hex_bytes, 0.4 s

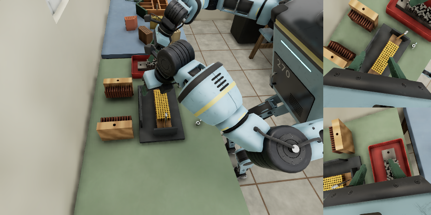R -35 475 669, -49 87 -5, -10 0 99, 63. L -10 442 415, -26 91 33, 89 9 45, 65. Base. Camera 596, 3 80 60, 100 -4 0

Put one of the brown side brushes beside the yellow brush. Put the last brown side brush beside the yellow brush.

9AD65E8E28109198096C27A85C37F59FC91352B678800800800
